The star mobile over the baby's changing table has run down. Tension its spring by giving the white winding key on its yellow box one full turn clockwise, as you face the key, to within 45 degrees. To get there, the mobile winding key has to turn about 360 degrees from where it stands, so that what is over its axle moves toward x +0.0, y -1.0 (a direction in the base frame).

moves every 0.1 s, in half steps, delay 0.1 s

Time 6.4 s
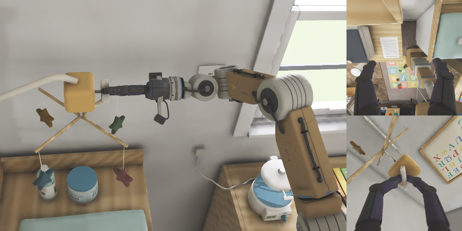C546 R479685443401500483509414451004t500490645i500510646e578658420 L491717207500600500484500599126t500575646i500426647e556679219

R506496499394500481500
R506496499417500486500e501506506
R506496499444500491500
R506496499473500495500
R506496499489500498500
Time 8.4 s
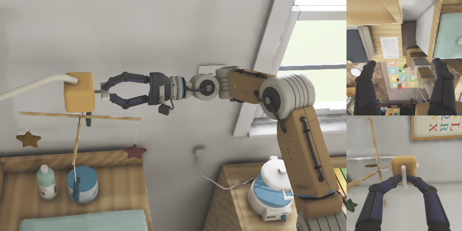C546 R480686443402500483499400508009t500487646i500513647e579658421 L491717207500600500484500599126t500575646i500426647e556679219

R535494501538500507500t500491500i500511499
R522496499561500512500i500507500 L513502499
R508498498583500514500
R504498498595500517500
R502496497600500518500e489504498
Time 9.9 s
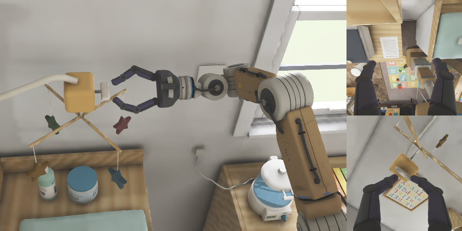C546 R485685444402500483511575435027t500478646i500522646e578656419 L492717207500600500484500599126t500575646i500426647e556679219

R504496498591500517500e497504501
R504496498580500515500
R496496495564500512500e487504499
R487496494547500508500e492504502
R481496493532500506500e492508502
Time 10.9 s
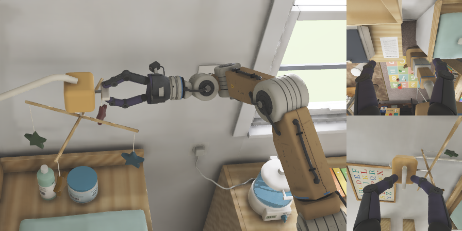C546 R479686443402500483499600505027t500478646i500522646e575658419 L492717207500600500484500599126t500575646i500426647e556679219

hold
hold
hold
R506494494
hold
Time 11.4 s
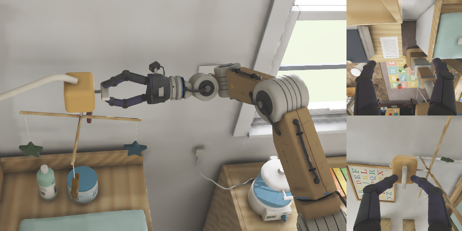C546 R479685443402500483499600505027t500478646i500522646e575658419 L492717207500600500484500599126t500575646i500426647e556679219

R508494495
hold
hold
hold
hold
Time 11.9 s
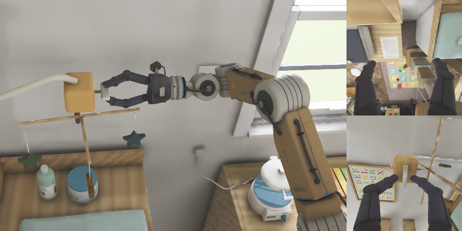C546 R480685443402500483499600505027t500478646i500522646e575657418 L492717207500600500484500599126t500575646i500426647e556679219

hold
hold
hold
Rt500504500i500496500
hold
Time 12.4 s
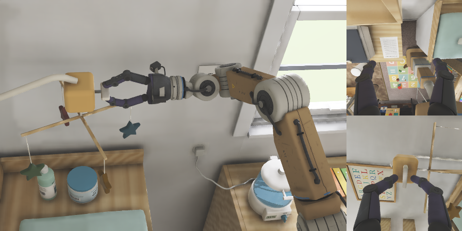C546 R480685443402500483499600505027t500478646i500522646e575657418 L492717207500600500484500599126t500575646i500426647e556679219

Rt500504500i500496500
Rt500504500i500496500
Rt500504500i500496500
Rt500504500i500496500
Rt500504500i500496500
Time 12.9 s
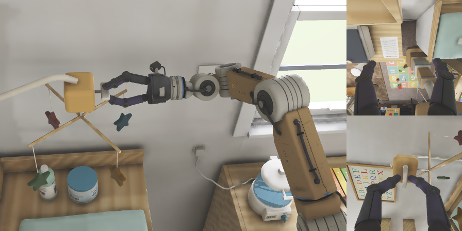C546 R480685443402500483499600505014t500485646i500516646e575657418 L492717207500600500484500599126t500575646i500426647e556679219

Rt500504500i500496500
Rt500504500i500496500
Rt500504500i500501500
Rt500506497i500490496
Rt500515492i500476488
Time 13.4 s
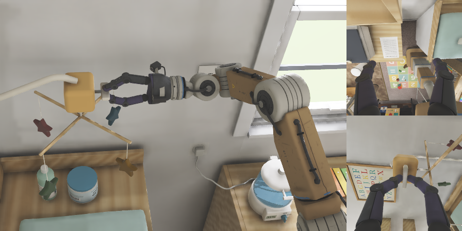C546 R480685443402500483499600505007t500490646i500513646e575657418 L492717207500600500484500599126t500575646i500426647e556679219

Rt500522486i500465478
Rt500522487i500466479
Rt500522487i500466479
hold
R505496496491500499500
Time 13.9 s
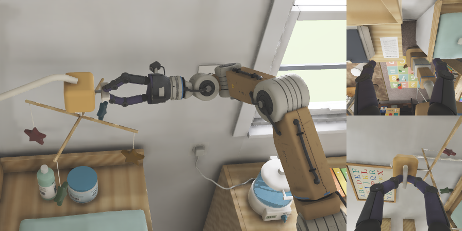C546 R480685443402500483499600505004t500491645i500511646e575657418 L491717207500600500484500599126t500575646i500426647e556679219

R505496496465500495500
R505496496438500489500
R505496496417500486500
R505496496407500482500e504504505
R505496496403500481500e494504501
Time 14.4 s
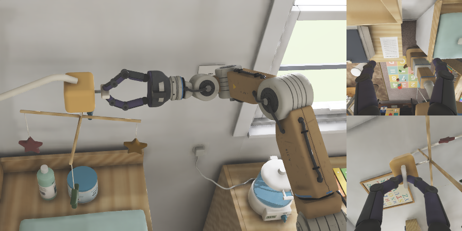C546 R480685443401500483507590458004t500491645i500511645e578657420 L492717207500600500484500599126t500575646i500426647e556679219

R505496496399500481500e494504501
R506496494397500483500e491504499
R506496494399500481500e496504502
R506496494400500482500e494504501
R506496494400500482500e495506504
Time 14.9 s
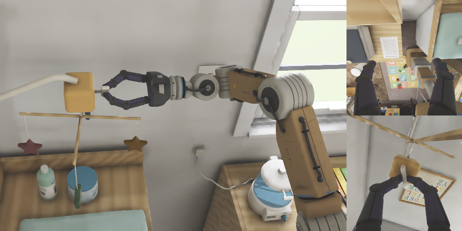C546 R479685443401500483516510402004t500490645i500511645e578657419 L491717207500600500484500599126t500575646i500426647e556679219

R506496494400498482500e492506502
R506496494397498483500e490506501
R506496494400500482500e494506501
R505494492400500482500e496506502
R505494492399498481500e498506503
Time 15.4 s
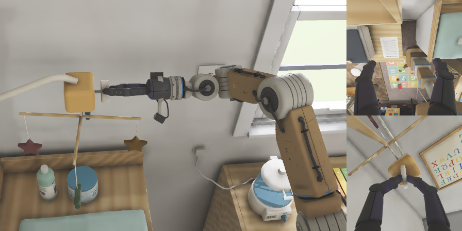C546 R479685443401500484512433427004t500490645i500510645e578657419 L491717207500600500484500599126t500575646i500426647e556679219

R505494492400498482500e492506502
R505494492400500482500e495506504
R505494492408500485500e501506506
R507492493431500490500e493508503
R507492493455498493500e490508501
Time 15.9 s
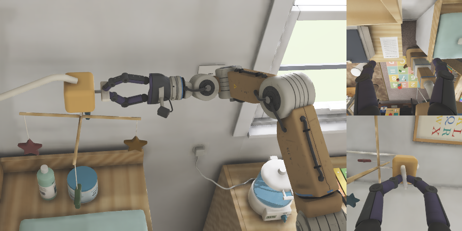C546 R479686443401500484498400509004t500490645i500510645e579657420 L491717207500600500484500599126t500575646i500426647e556679219

R505492492479498496500i500468481
hold
hold
hold
hold
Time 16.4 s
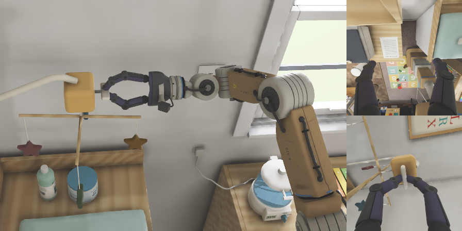C546 R479686443401501483496402519004t500490645i500510645e578657420 L491717207500600500484500599126t500575646i500426647e556679219

hold
hold
hold
hold
hold
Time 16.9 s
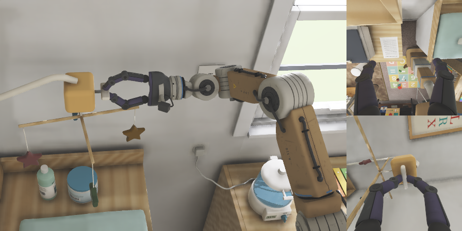C546 R479686443401501483496402519004t500490645i500510645e578657420 L491717207500600500484500599126t500575646i500426647e556679219

hold
hold
hold
hold
hold
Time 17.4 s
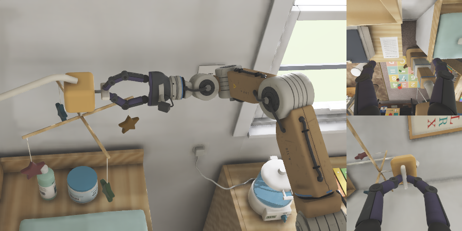C546 R479686443401501483496402519004t500490645i500510645e578657420 L491717207500600500484500599126t500575646i500426647e556679219

hold
hold
hold
hold
R505496496500500500500
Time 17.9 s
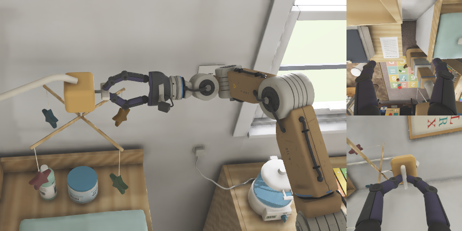C546 R479686443401501483496402519004t500490645i500510645e578657420 L491717207500600500484500599126t500575646i500426647e556679219

hold
hold
hold
R504496498
hold
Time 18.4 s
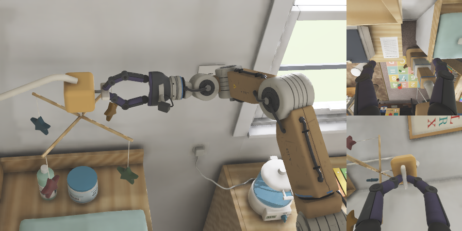C546 R479686443401501483496402519004t500490645i500511646e578657420 L492717207500600500484500599126t500575646i500426647e556679219

hold
hold
hold
R506494494503500502500t500514494i500481491
R507492493508500503500t500501499i500498499
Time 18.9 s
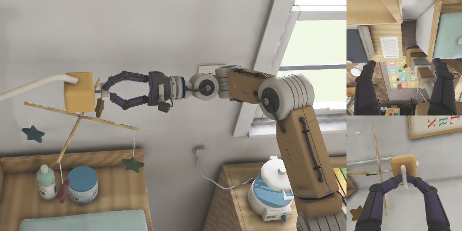C546 R480686443401500483497402517004t500490645i500511646e578657420 L492717207500600500484500599126t500575646i500426647e556679219

R513492494510500504500t500498500i500502500
R522492495508500503500t500496500i500504500
R532494499506500502500t500492500i500509500
R538496503507500500500t500478499i500521500
R538494507508502498500t500468500i500530501
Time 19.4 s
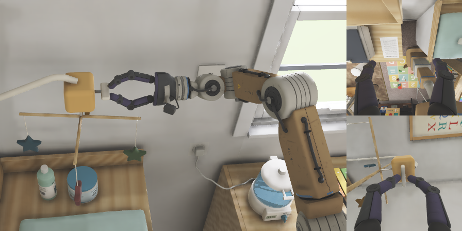C546 R484685443401500484498401511019t500482646i500518646e580656419 L492717207500600500484500599126t500575646i500426647e556679219

R534492510510506495500t500474500i500527500
R536484511513512491500i500517500
R539476513513518487500
R541470514510518488500t500499500
R538468515506516490500
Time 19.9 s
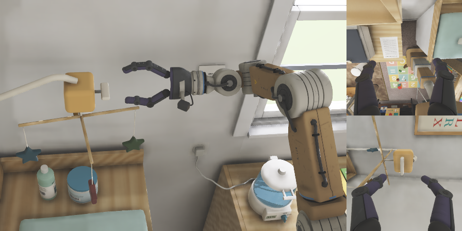C546 R494681448401510495490400501079t500452646i500547647e584646411 L492717207500600500484500599126t500575646i500426647e556679219

R530476512504512493500e494478468
R521484508503508495500
hold
R506496499
hold
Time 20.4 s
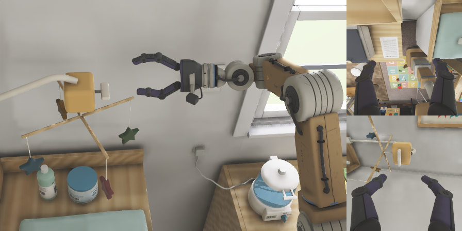C546 R498678450401514502486401499080t500451646i500548647e584642406 L492717207500600500484500599126t500575646i500426647e556679219

hold
hold
hold
hold
hold
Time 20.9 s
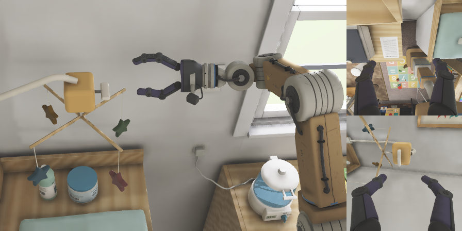C546 R498678450401514502486401499080t500451646i500548647e585642406 L492717207500600500484500599126t500575646i500426647e556679219

R504496498
hold
hold
hold
hold
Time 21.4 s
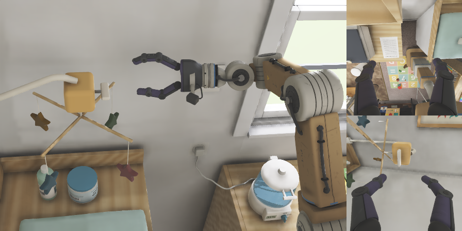C546 R498678450401514502486401499080t500451646i500548647e585642406 L492717207500600500484500599126t500575646i500426647e556679219

hold
hold
hold
hold
hold
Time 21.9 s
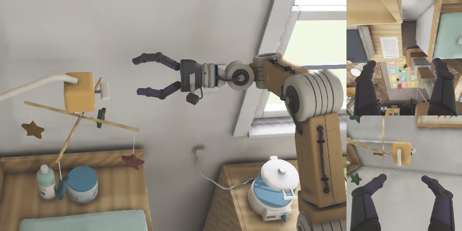C546 R498678450401514502486401499080t500451646i500548647e585642406 L492717207500600500484500599126t500575646i500426647e556679219

hold
hold
hold
hold
hold
